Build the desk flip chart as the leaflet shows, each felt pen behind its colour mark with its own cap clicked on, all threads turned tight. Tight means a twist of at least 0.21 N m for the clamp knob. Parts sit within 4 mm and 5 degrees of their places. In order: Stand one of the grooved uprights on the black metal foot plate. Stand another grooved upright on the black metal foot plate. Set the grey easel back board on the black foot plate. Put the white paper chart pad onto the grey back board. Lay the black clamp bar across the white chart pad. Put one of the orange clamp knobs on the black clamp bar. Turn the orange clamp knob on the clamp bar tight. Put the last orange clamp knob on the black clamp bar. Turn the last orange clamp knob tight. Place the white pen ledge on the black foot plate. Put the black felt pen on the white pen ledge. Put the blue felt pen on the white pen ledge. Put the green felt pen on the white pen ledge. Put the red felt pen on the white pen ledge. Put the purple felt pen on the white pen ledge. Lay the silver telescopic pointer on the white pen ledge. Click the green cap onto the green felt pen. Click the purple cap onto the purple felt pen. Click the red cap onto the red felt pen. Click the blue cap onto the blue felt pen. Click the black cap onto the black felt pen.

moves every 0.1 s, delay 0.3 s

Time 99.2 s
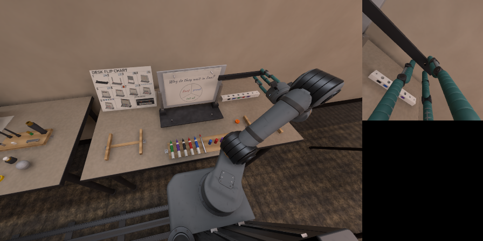C553 R615608411482500598500400500041e595563321

B500565501
B500564501
R500500500 B499561500
B499555500
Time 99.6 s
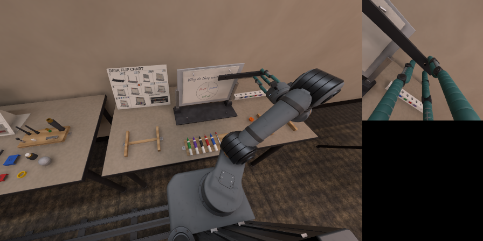C553 R615608411482500598500400500041e599563321

B500548500
B500540500
B500531500
B500520501
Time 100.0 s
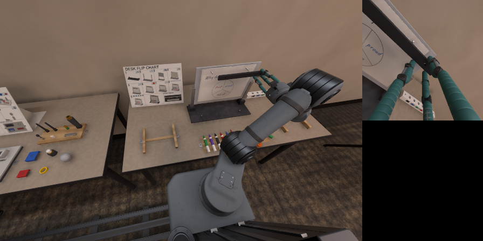C553 R615608411482500598500400500041e599562321

B500510501
hold
hold
hold
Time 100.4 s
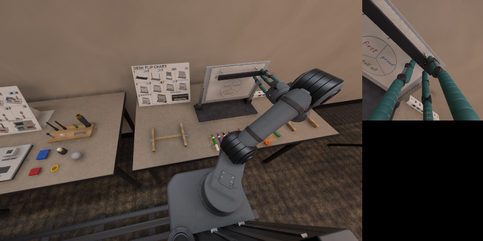C553 R615608411482500598500400500041e597562321

hold
R496499500
R494499500
R495499500501500500500
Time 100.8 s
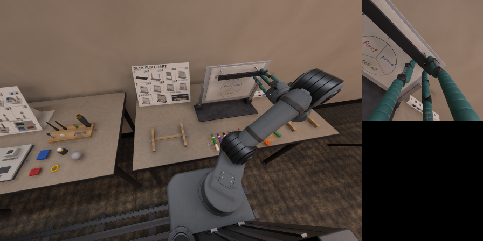C553 R615608411482500598500400500041e596563321

hold
R500500500
hold
hold
